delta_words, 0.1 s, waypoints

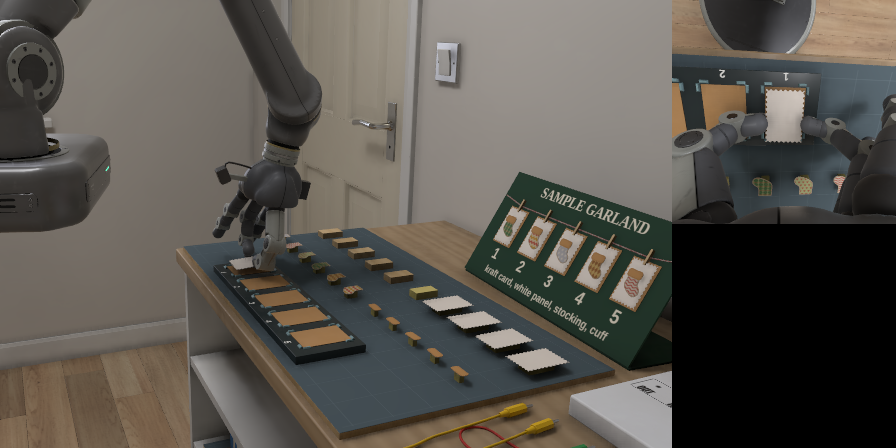R -134 389 1177, -25 97 -4, -41 -7 91, 37, tips 0 -31 158, 30 118 163, 0 29 160, -30 115 165. Base. Camera 427, 1 26 96, 100 -2 0

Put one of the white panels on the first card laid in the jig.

R down 4 tipaway 0 close 3t500502500i500500499m500499500r500505495 B500500500
